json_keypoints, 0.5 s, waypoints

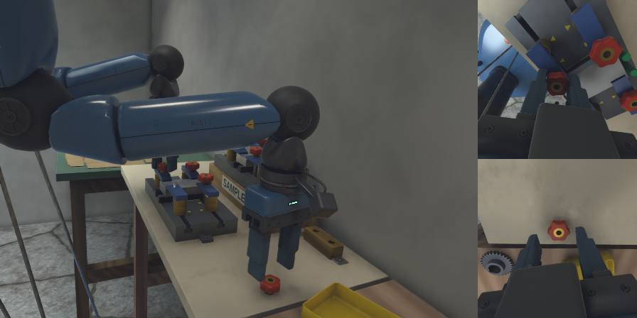R 408 -330 763, 0 0 -100, 98 19 0, 48. L 345 41 810, 1 0 -100, 66 -75 0, 29. Base. Camera 141 -702 1046, 45 85 -27, 89 -45 8
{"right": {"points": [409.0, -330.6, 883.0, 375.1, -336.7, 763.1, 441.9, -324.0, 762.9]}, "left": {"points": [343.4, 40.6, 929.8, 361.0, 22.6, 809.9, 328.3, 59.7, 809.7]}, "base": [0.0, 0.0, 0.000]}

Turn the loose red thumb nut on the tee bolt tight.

{"right": {"points": [408.4, -330.5, 883.7, 374.5, -336.4, 763.8, 441.3, -323.8, 763.6]}, "left": {"points": [343.5, 40.9, 929.6, 339.1, 32.3, 809.6, 348.0, 50.2, 809.7]}, "base": [-0.2, -0.1, 0.000]}
